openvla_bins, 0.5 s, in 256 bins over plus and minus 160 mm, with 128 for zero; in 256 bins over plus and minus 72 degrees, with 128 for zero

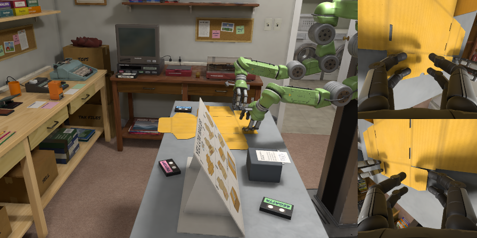R 335 -70 1674, -11 96 -24, -10 23 97, 45, tips 18 -30 146, 18 31 147, -18 33 147, -18 -30 146. L 332 20 1481, -27 51 81, -13 -86 50, 44, tips 18 31 146, 18 -29 146, -18 -22 144, -18 31 146. Base. Camera 1522, 1 -92 -40

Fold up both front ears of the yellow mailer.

127 130 130 128 128 128 90 128 128 128 128 128 128 128 128 128 128 128 128 128 128 128 128 128 128 97 128 128 128 128 127 128 128 119 128 128 128 128 128 128 128
